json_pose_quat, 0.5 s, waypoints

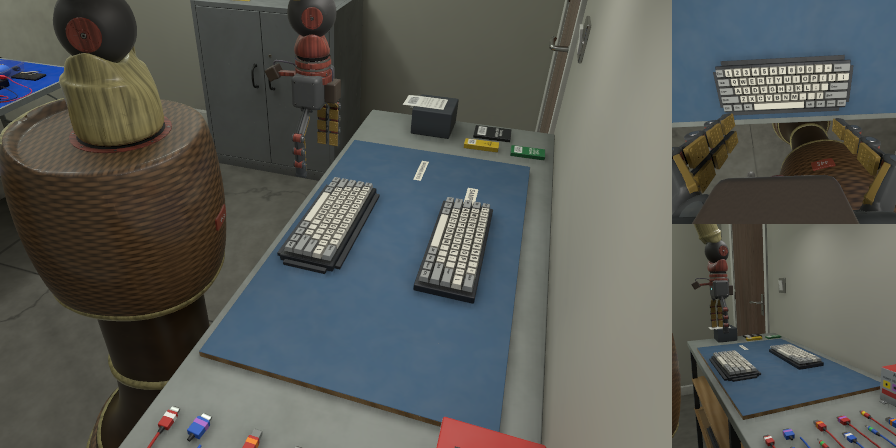R 390 56 158, 0 0 -100, -23 -97 0, 132. Base. Camera 531 -876 657, -9 82 -57, 99 11 0
{"arm": {"position": [0.390, 0.056, 0.158], "rotation": [0.000, -0.993, 0.118, 0.000], "gripper": 0.132}, "base": [0.000, 0.000, 0.000]}

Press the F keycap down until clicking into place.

{"done": true}
